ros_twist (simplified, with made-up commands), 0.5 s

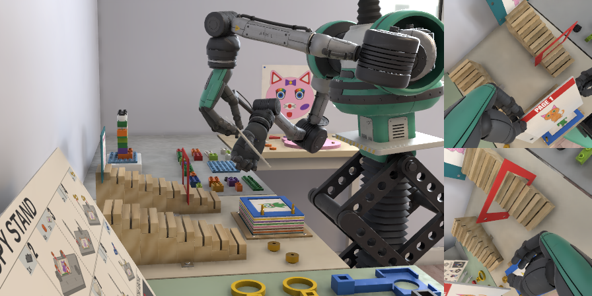R 391 75 150, 17 98 -10, 50 -17 -85, 15, tips 15 32 125, 21 62 125, 4 62 126, -12 62 122, -28 64 109. L 446 227 240, -61 -5 -79, -79 15 60, 0, tips 15 -40 124, 21 -54 126, 5 -53 124, -12 -51 122, -27 -50 109. Base. Camera 664 1334 391, -17 -97 -17, -99 17 1

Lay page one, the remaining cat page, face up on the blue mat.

right_twist: {linear: {x: 0.036, y: 0.005, z: 0.084}, angular: {x: 0.26, y: -0.55, z: 0.11}}
right_gripper: {position: 0.015}
right_thumb: {thumb_x: 0.000, thumb_y: 0.000, thumb_z: 0.000}
right_index: {index_x: 0.000, index_y: 0.000, index_z: 0.000}
right_middle: {middle_x: 0.000, middle_y: 0.000, middle_z: 0.000}
right_ring: {ring_x: 0.000, ring_y: 0.000, ring_z: 0.000}
right_little: {little_x: 0.000, little_y: 0.000, little_z: 0.000}
left_twist: {linear: {x: -0.001, y: 0.000, z: 0.001}, angular: {x: -0.01, y: 0.00, z: 0.00}}
left_gripper: {position: 0.001}
left_thumb: {thumb_x: 0.000, thumb_y: 0.000, thumb_z: 0.000}
left_index: {index_x: 0.000, index_y: 0.000, index_z: 0.000}
left_middle: {middle_x: 0.000, middle_y: 0.000, middle_z: 0.000}
left_ring: {ring_x: 0.000, ring_y: 0.000, ring_z: 0.000}
left_little: {little_x: 0.000, little_y: 0.000, little_z: 0.000}
cmd_vel: {linear: {x: 0.000, y: 0.000}, angular: {z: 0.000}}
